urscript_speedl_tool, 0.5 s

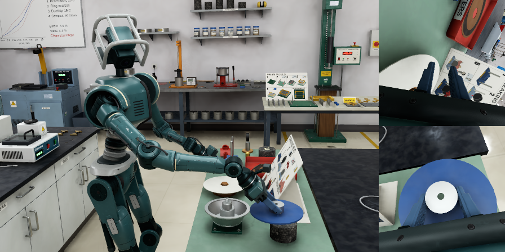R 285 620 1238, 71 71 -6, -9 1 -100, 53. L 152 706 1874, 80 60 4, 59 -80 9, 27. Base. Camera 1564, -1 25 97, 100 3 0

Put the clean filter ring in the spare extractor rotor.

speedl(in_tool([0.000, 0.000, 0.000, 0.00, 0.00, 0.00]), a=5) # right
rq_move(155) # right
speedl(in_tool([-0.079, -0.125, -0.169, -0.28, -0.45, 0.37]), a=5) # left
rq_move(193) # left
set_base([0.000, 0.000, 0.000])
